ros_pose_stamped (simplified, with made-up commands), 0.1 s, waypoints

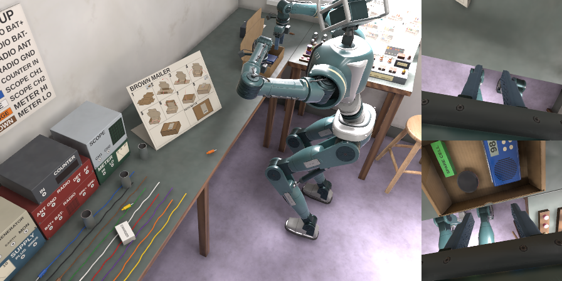R 394 -271 146, 1 0 -100, -1 -100 0, 64. L 381 130 145, 18 0 -98, 1 -100 0, 33. Base. Camera -102 1445 1083, 34 -64 -69, -88 -47 0
right_pose: {position: {x: 0.3938, y: -0.2708, z: 0.1459}, orientation: {x: 1.000, y: -0.003, z: 0.005, w: 0.001}}
right_gripper: {position: 0.0638}
left_pose: {position: {x: 0.3812, y: 0.1298, z: 0.1447}, orientation: {x: 0.996, y: 0.008, z: 0.088, w: 0.000}}
left_gripper: {position: 0.0328}
base: {forward: 0.0000, left: 0.0000, turn_left: 0.000}

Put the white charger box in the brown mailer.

right_pose: {position: {x: 0.3937, y: -0.2699, z: 0.1455}, orientation: {x: 1.000, y: -0.003, z: 0.009, w: -0.001}}
left_pose: {position: {x: 0.3814, y: 0.1299, z: 0.1446}, orientation: {x: 0.996, y: 0.004, z: 0.087, w: 0.003}}
base: {forward: 0.0062, left: 0.0640, turn_left: 0.000}
